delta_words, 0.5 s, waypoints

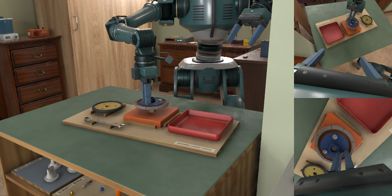R -13 304 965, 1 100 0, 33 -1 -94, 12. L 332 126 1067, -56 80 -22, -36 1 93, 110. Base. Camera 396, -1 30 96, 100 4 0

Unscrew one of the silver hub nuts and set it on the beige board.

R up 1 ccw 63 close 5 L right 0 B500500500
